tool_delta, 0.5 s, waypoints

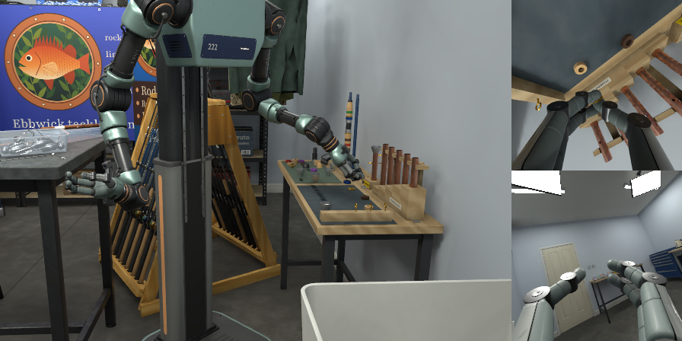R -439 270 1070, -35 -45 -82, -93 28 24, 31, tips 0 -25 145, 12 23 147, -12 23 147. L 382 370 1559, 69 72 5, 41 -45 79, 0, tips 0 4 144, 12 -2 145, -12 -4 145. Base. Camera 496, 0 22 97, 100 -1 0

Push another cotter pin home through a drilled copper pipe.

R500500500500500500501i500500500m500500500 L514611507458449516501t500493496i500506497m500505498
